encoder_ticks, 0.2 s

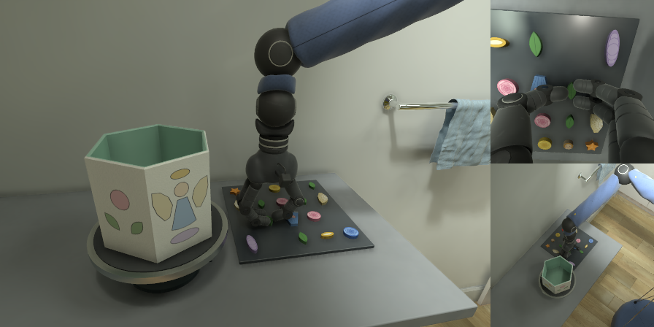R joints 83 35 -112 91 -65 -6 78, 772 -217 16, 0 0 -100, 37 93 0, 7, tips 0 -18 159, 15 11 160, -15 13 160. Torso joints 827. Camera 346 129 408, 76 -50 -42, -54 -84 2
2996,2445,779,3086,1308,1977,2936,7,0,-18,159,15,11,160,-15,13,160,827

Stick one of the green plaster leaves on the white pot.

2999,2446,780,3089,1305,1978,2938,0,0,-15,157,15,9,158,-15,9,158,827
